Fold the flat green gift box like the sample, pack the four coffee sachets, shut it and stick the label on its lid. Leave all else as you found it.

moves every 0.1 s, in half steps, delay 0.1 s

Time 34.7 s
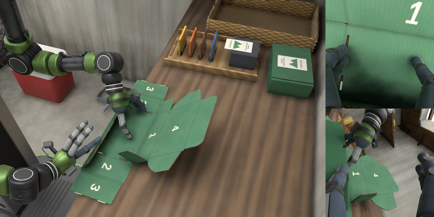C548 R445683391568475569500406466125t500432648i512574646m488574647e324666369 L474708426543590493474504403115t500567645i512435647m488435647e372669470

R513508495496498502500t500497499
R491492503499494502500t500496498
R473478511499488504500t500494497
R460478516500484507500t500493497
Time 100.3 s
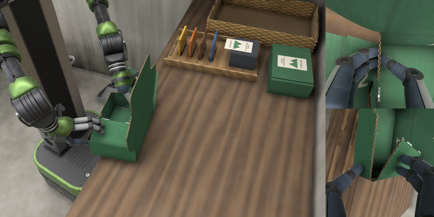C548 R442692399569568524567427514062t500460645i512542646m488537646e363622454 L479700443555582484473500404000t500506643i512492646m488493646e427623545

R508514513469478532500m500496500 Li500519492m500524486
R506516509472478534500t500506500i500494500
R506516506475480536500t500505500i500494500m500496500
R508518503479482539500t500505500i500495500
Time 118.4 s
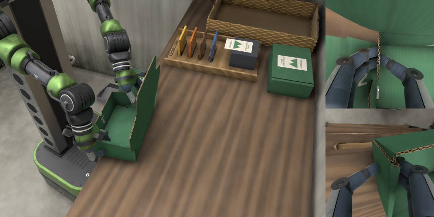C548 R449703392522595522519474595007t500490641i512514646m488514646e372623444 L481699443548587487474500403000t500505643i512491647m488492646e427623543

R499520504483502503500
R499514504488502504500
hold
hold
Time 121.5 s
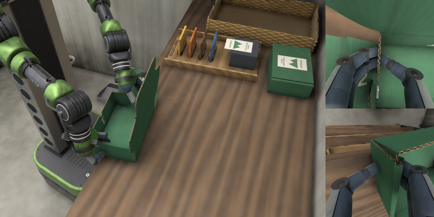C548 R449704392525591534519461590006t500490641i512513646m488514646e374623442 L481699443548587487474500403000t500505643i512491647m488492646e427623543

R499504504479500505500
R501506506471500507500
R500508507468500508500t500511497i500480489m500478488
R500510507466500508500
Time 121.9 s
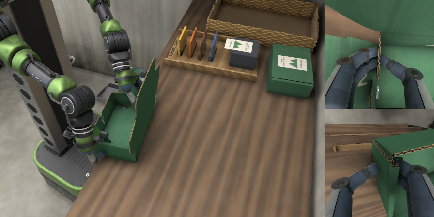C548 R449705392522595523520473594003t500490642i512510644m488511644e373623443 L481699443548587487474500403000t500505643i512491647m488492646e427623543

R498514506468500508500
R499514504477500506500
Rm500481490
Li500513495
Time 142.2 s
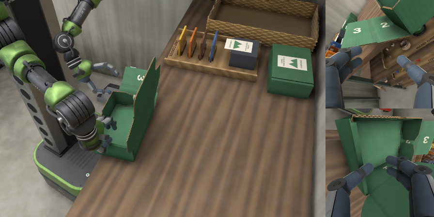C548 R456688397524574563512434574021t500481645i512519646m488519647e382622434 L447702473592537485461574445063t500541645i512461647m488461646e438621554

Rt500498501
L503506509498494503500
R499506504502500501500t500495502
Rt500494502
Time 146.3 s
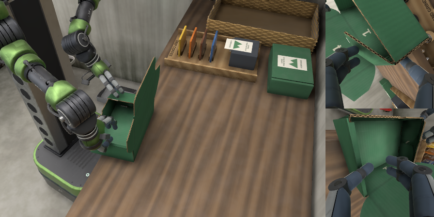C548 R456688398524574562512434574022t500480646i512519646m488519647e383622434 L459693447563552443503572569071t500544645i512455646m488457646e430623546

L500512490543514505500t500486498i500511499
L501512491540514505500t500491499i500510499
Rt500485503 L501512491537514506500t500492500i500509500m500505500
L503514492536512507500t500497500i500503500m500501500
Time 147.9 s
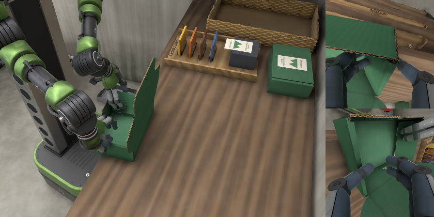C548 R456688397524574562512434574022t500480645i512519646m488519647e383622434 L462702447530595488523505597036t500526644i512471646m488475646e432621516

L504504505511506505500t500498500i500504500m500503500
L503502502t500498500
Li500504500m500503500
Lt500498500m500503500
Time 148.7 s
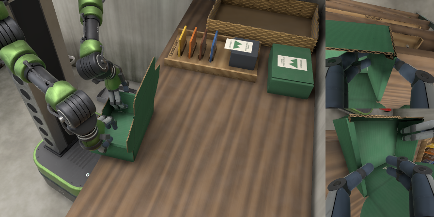C548 R456688397524574562512434574022t500480645i512519646m488519647e383622434 L462703447527596493526500597029t500522644i512474646m488478646e432620514

L501500503t500497500i500505500
L502500504499500502500t500496499i500505499m500505499
Rt500483504 L501500506497500501500t500495499i500506499m500506499
Lt500494498i500507498m500508498
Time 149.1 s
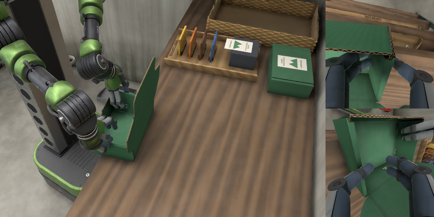C548 R456688397524574562512434574022t500480645i512519646m488519647e383622434 L462703447527596493526500597025t500520644i512476646m488479646e432620515

L501498503497502501500i500507499m500508498
Lt500494499i500508499m500509498
Rt500483503 Lt500494498i500508498m500510497
L500500500500500500500t500493498i500509498m500510497
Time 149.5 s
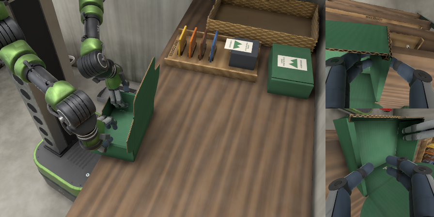C548 R456688397524574562512434574022t500480646i512519646m488519647e383622434 L463703448526596491527502596020t500517644i512479646m488481646e432621517

Lt500491497i500510497m500511496
Lt500490497m500512496
Lt500489496i500510497m500512496
Rt500483502 L499500502497500501500t500488496i500511497m500512496
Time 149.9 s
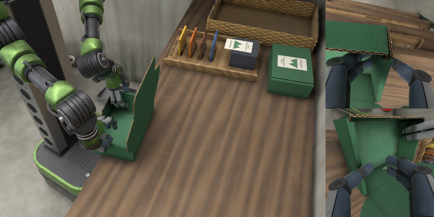C548 R456688397524574562512434574022t500480646i512519646m488519647e383622434 L463703448526596491527502596019t500517644i512480646m488482646e432621516

L499498504488504504500m500513496
L502498508477506506500t500487495i500512496
L502498511471508507500t500486495i500513496m500515495
L502498511468508508500t500486494i500514495m500516494
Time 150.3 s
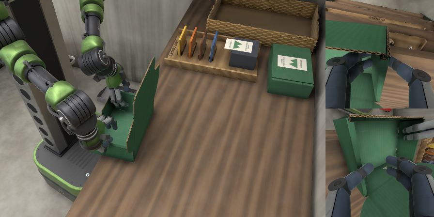C548 R456688397524574562512434574022t500480645i512519646m488519647e383622434 L463703448524596483529510595017t500515643i512480646m488482647e432622524

L501498513468510508500t500486494i500516494m500518493
L502498511473508508500i500517494m500519492
L500498510482506505500t500487495i500518493m500521491
Li500519493m500521491
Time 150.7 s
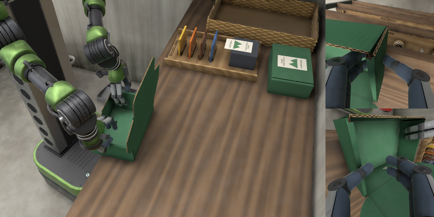C548 R456688397524574562512434574022t500480645i512519646m488519647e383622433 L463702449518592466532527591013t500511641i512480647m488482647e430623534

Lm500521491
Lt500487495i500518493m500521491
hold
Lt500486494m500519491
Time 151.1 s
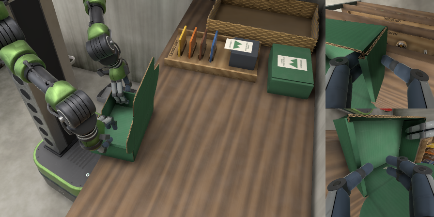C548 R456688397524574562512434574023t500479645i512519646m488519647e383622433 L463702450518591464533529590006t500510641i512486645m488487645e430623535

Rt500484503 Lt500485494i500514494m500519491
L500502500t500485493i500515493m500520490
L498508499508498498500
L499514497514496497500t500488495i500514494m500519492
L499520497518494495500t500491497i500511495m500515493
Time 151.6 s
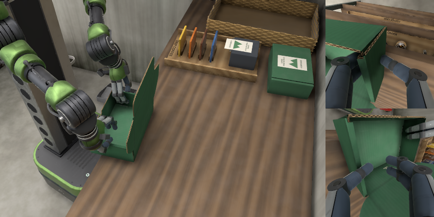C548 R456688397524575562512434574023t500479645i512519646m488519647e383622434 L463703450518592465533528590003t500508641i512488645m488488645e430623535

L498518496515494496500t500492498i500510496m500514494
Rt500485503 L499516497511496498500t500489496i500511495m500516493
L499512497t500487494i500513494m500518491
L501504498506500499500t500482490i500515493m500518492
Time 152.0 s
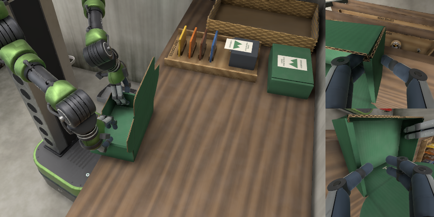C548 R456688398524574562512434574023t500479646i512519646m488519647e383622434 L463704450521594473531520593004t500509642i512488645m488489645e431623529

L501498498
Lt500483491
Rt500485503 L499498497502498501500
hold
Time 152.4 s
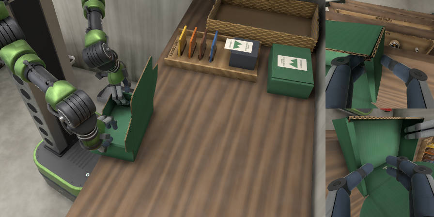C548 R456688397524574562512434574022t500480646i512519646m488519647e383622434 L463704450522594475531517594003t500508641i512488644m488488645e431623528

hold
L499500497500500500500
hold
R499492502 L498498499
R497470501 L497496498500498500500
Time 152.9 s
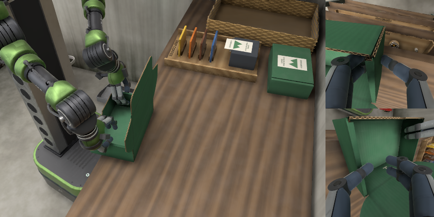C548 R456688398524574562512434574022t500480646i512519646m488519647e383622434 L463704450522595476530517594003t500508641i512488644m488488645e431623527

R487450479 L511494505t500484492i500514494m500517492
R475442454t500493500 L528494516t500490496i500510496m500513495
R474452453t500506499 L549494531500502500500t500489495m500514494
Rt500512497 L562496540t500486493i500512495m500516493
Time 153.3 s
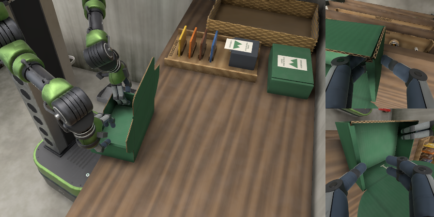C548 R455682394524574563512434574036t500466648i512519646m488519647e382622433 L465703450522595476530517594004t500509642i512488645m488488646e431623528

Rt500512498 L575498546500504500500t500484491i500514494m500518491
R499498502500502500500i500501500m500501499 L584500547501504498500t500482491i500515494m500519491
R513500502507514507500 L590500549499504497500t500483492
R529500500515530513500t500500499 L591500552499504497500
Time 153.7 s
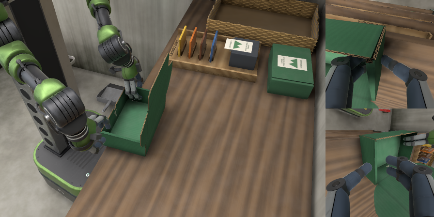C548 R453678391524574563512433574024t500478646i512519646m488519647e383621432 L476703456521595476532517593003t500509642i512488645m488488646e431623532

R542500499523544520500i500501500m500501500 L591500552499504497500t500482491i500516493
R547500498526552522500i500502500m500502500 L590500549500506500500m500519491
R549500499528554523500t500499500 L587498547
R549498499528554523500t500498500i500502500m500502500 L581498545501504498500
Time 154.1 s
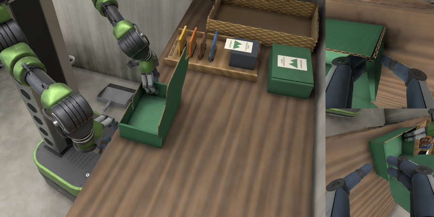C548 R459678390531569565533428561025t500478645i512521646m488520646e388620427 L492703465520595475535517592003t500509642i512488645m488488646e432623534

R546498500526552525500 L570502540501504498500
R546498500526552525500i500502500m500502500 L559504535t500487493i500512495m500515493
R546498500526552525500 L541504525t500494498i500505498m500507498
R548498501526552525500t500498500i500502500m500502500 Lt500501500i500499500m500499500
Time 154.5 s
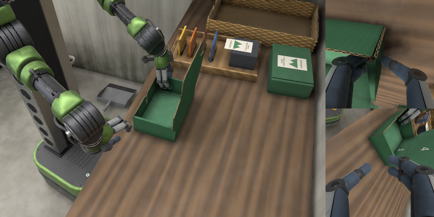C548 R469678390543564564562427531029t500476645i512523647m488523646e396616420 L506703472519595475537517591004t500509642i512488645m488488646e434623533

R548496501528552526500 Lt500502500i500498500m500498500
R549496499528552526500i500502500m500502500 Lt500503500i500497500m500497500
R547496498526552525500 Lt500504500i500496500m500497500
R546496500525552527500t500498500i500502500m500502500 Lt500507502i500495501m500494500
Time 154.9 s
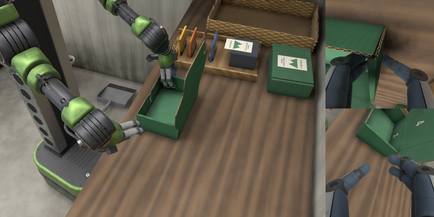C548 R478678390553561559577436498033t500474645i512525647m488524646e402613415 L508704473520595475537517591010t500512642i512485645m488485646e434623532

R546496500525552527500 Lt500508502
R548496501527552528500t500498500i500502500m500502500 Lt500507502i500496501
R548496501527552528500i500501500
R549494499527552528500t500498500i500502500m500502500 Lt500503501
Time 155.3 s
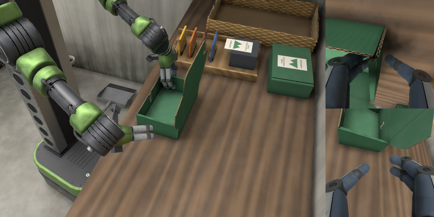C548 R485678389559561552580449469036t500473645i512526647m488526646e405610412 L508704473520595475537516591021t500519644i512481646m488480646e434623532

R547494498525552527500t500499500i500501500
R546494500525552527500
R546492500528552526500
R546492500528552526500
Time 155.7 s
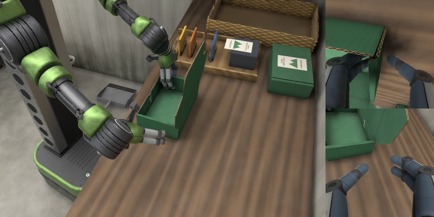C548 R494677389564564543573469439039t500471645i512528647m488528646e410606409 L508704473520595475537516591025t500522645i512480646m488479646e434623532

R547492498528552526500
R546494500527550528500
R535494502520538521500
hold
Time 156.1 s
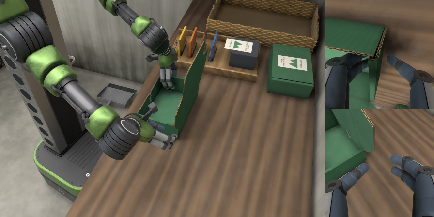C548 R503676388565569533551494414039t500471645i512528647m488528646e416602406 L508704473520595475537516591025t500522645i512480646m488479646e434623533

R503496502505508503500
hold
hold
hold
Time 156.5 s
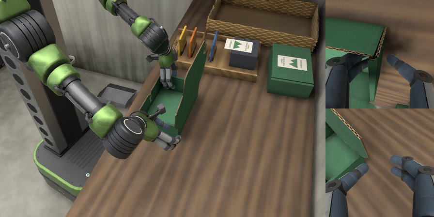C548 R504676388564570532546498411039t500471645i512528647m488528646e416602406 L508704473520595475537517591025t500522645i512480646m488479646e434623533

R499498502
L499498502m500499500
L499470497497504505500m500500501
L500436493494508513500
L501418491489510517500
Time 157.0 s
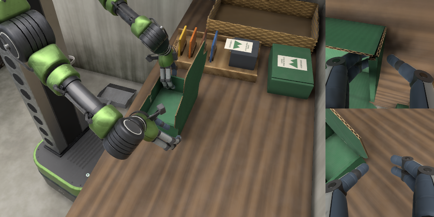C548 R504676388564570532546498411039t500471645i512528647m488528646e416602406 L508701473518595474538518591025t500522645i512480646m488479647e434623533

L503420492483512518500t500499500
L506434494476510518500
L511448495467510516500i500501500m500501499
L512464493461508515500
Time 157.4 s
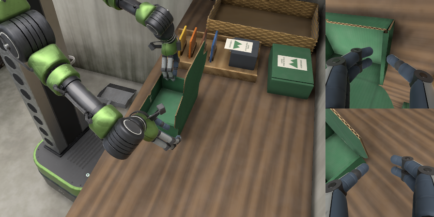C548 R504676388564570532546498411039t500471645i512528647m488528646e416602406 L508690471508594465541529587025t500521645i512480646m488479647e434623534

L511478491458508515500t500499500m500502499
L510492482458508515500t500498500i500501500m500503500
L507500476458510515500t500499500m500501500
L504510476466508511500
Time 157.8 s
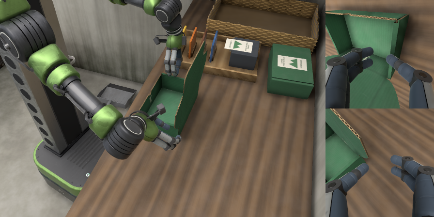C548 R504676388564570532546498411039t500471645i512528647m488528646e416602406 L510685468496582442541554574022t500520645i512481646m488482646e434623535

L503516485476504508500m500499500
L500522493488502504500
L498526499
L497528501
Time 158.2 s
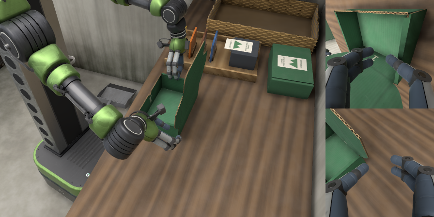C548 R504676388564570532546498411039t500471645i512528647m488528646e416602406 L510687465490573432540565564021t500520645i512481646m488481646e435623535

L496532502t500503501
L494528501
L494522501t500510504
L494490501507498500500t500514505
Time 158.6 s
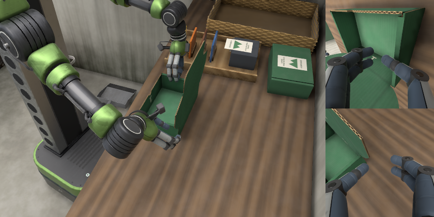C548 R504676388564570532546498411039t500471645i512528647m488528646e416601406 L511690465491573432541565564012t500510641i512481646m488481646e435623535

L494454501514496497500t500517506
L494446501515496496500t500518505
L496456502t500508502
Lt500497499
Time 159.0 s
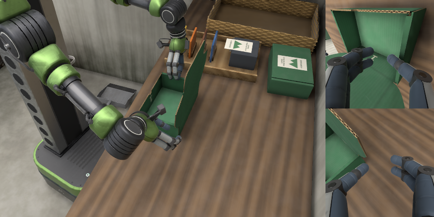C548 R505676388564570532546499411039t500471645i512528647m488528646e416602406 L511684465493577437541560569028t500526647i512481646m488481646e434623535

Lt500494498
Lt500494498
Lt500497499
L503498514501492503500t500501500i500498500m500498500
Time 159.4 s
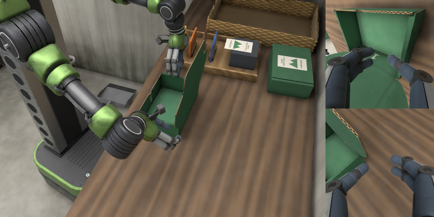C548 R504676388564570532546498411039t500471645i512528647m488528646e416602406 L510683465494578438541559570023t500521645i512481646m488481646e434623535

L507494546501470506500t500501500
L511490580500448510500
L511488602499434512500
L511488609499430512500
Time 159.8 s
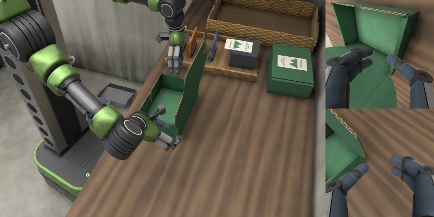C548 R505676388564570532546498411039t500471645i512528647m488528646e416602406 L512682471500578437529560575026t500522645i512479646m488479646e432623537

L510488610499430512500
L509488608501430513500
L510486606501428513500
L512486604502428511500
